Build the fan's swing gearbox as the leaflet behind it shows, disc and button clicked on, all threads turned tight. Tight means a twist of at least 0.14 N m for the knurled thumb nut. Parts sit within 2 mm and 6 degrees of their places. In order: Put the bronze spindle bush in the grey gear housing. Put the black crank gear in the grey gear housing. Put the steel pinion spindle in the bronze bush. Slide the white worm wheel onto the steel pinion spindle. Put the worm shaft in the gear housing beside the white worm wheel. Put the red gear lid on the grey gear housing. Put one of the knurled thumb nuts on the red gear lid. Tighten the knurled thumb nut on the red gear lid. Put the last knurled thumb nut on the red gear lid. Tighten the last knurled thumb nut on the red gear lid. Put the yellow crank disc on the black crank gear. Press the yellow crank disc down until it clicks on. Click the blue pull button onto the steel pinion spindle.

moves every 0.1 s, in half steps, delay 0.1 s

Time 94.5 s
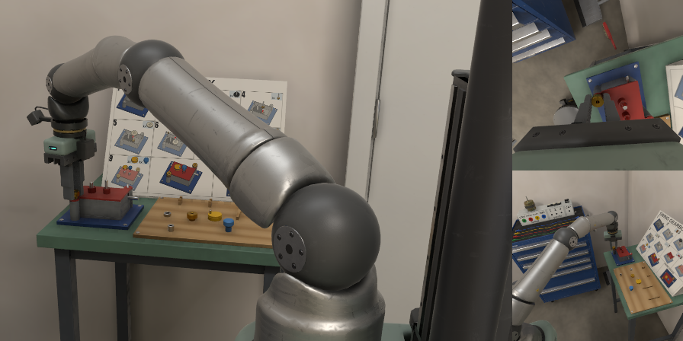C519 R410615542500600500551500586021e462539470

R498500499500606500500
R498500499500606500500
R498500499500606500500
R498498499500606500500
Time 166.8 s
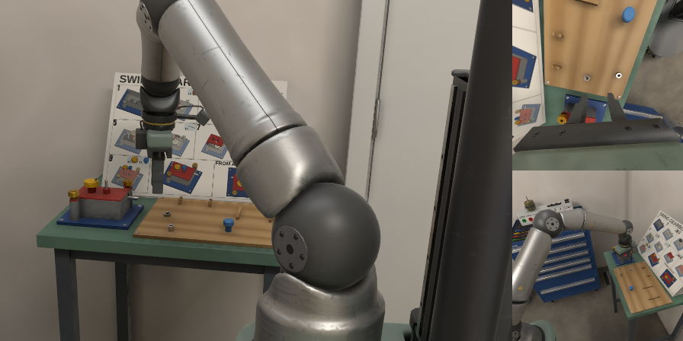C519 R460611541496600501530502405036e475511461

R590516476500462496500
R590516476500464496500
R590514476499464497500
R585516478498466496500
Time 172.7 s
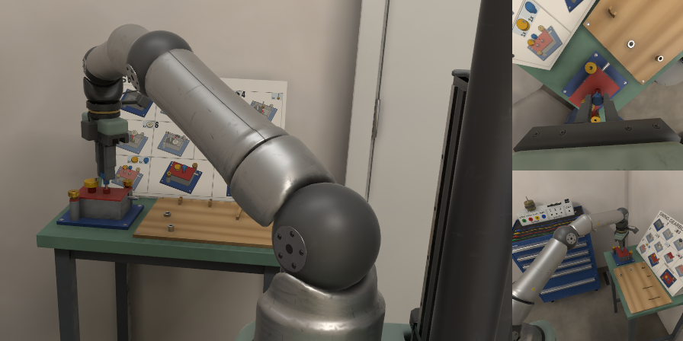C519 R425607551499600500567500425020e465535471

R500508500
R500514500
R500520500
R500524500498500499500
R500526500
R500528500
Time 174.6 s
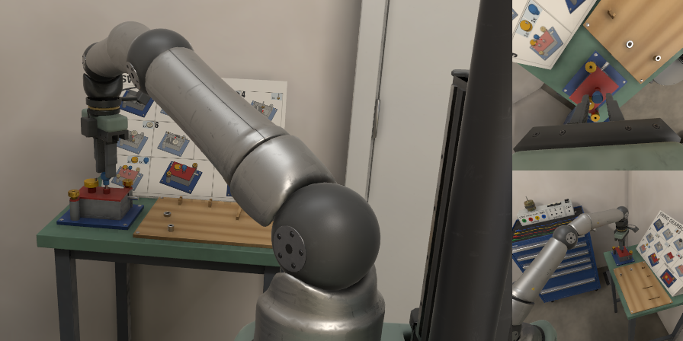C519 R425602550500600500567500425030e466533470

R523428465500500500520
R527436453
R528456452
R524480463
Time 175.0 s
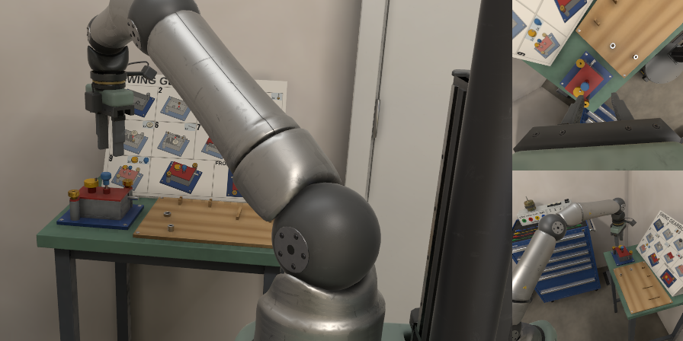C519 R430589541499600500567500425050e468516460

R517496475
R507504488
hold
hold
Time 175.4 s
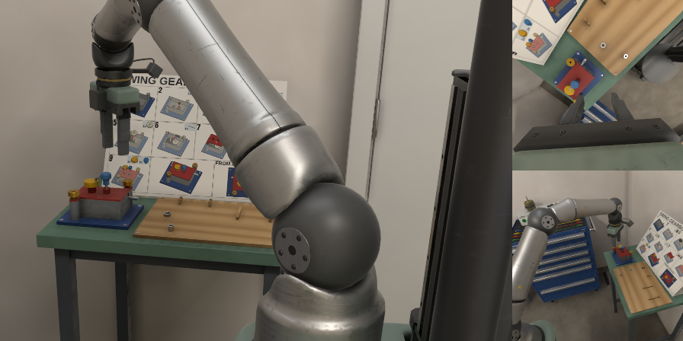C519 R433589538499600500567500425050e469511457

hold
hold
hold
hold
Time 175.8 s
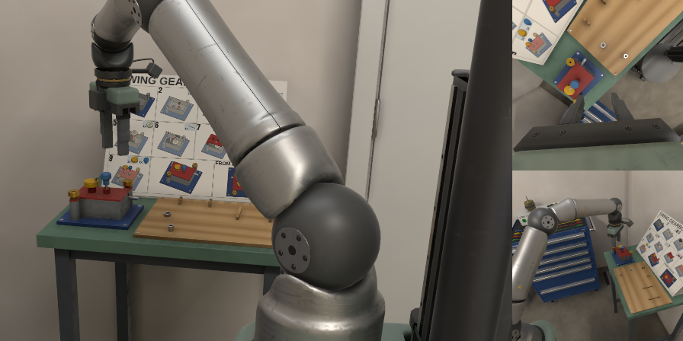C519 R433589538500600500567500425050e469512457

hold
hold
hold
hold
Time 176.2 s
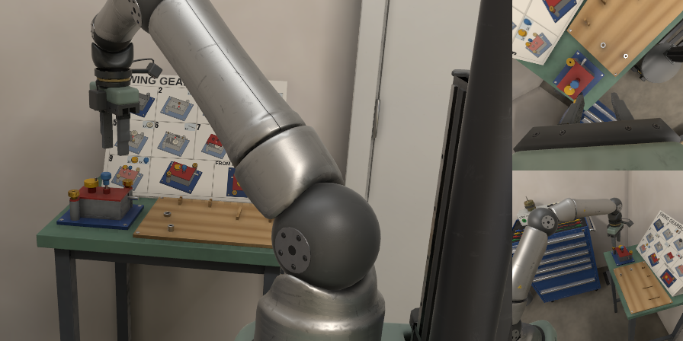C519 R433589538500600500567500425050e469512457

done
